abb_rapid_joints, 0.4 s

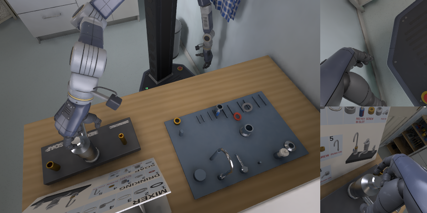R joints 78 71 -60 65 29 -84 51, 432 -691 1001, 0 0 -100, 23 -97 0, 46, tips 15 5 122, 15 88 122, 6 44 75, -10 40 66, -21 39 60. L joints -12 -20 14 39 22 -13 -23, 82 239 436, -49 0 -87, -87 0 49, 96, tips 15 12 123, 21 -106 124, 4 -106 125, -13 -107 122, -28 -104 102. Torso joints 602. Base. Camera 720 -631 1505, -40 30 -86, 60 80 0
T_ROB_R: MoveAbsJ [77.9,70.7,-60.0,65.0,29.4,-83.5,51.2], vmax, fine, tool0;
T_ROB_R: g_MoveTo 45.9;
T_ROB_R: Set_thumb [15.2,4.7,122.2];
T_ROB_R: Set_index [15.1,87.6,122.4];
T_ROB_R: Set_middle [5.9,43.7,74.5];
T_ROB_R: Set_ring [-9.8,40.2,66.0];
T_ROB_R: Set_little [-21.5,38.9,60.0];
T_ROB_L: MoveAbsJ [-11.5,-19.5,14.0,38.9,22.1,-12.9,-22.7], vmax, fine, tool0;
T_ROB_L: g_MoveTo 96.0;
T_ROB_L: Set_thumb [15.0,12.0,123.1];
T_ROB_L: Set_index [21.1,-105.7,124.2];
T_ROB_L: Set_middle [4.0,-106.2,125.3];
T_ROB_L: Set_ring [-12.6,-106.9,121.5];
T_ROB_L: Set_little [-28.2,-104.4,102.2];
Set_torso [601.9];
Set_base [0.0,0.0,0.0];

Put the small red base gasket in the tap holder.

T_ROB_R: MoveAbsJ [73.7,65.2,-64.5,78.5,26.3,-90.7,63.2], vmax, fine, tool0;
T_ROB_R: g_MoveTo 32.0;
T_ROB_R: Set_thumb [15.7,15.0,107.7];
T_ROB_R: Set_index [15.4,78.7,109.1];
T_ROB_R: Set_middle [6.0,43.7,74.4];
T_ROB_R: Set_ring [-9.9,40.3,65.9];
T_ROB_R: Set_little [-21.3,38.9,60.0];
T_ROB_L: MoveAbsJ [-11.4,-19.5,13.9,38.9,22.0,-12.9,-22.6], vmax, fine, tool0;
Set_base [-0.1,0.0,0.0];
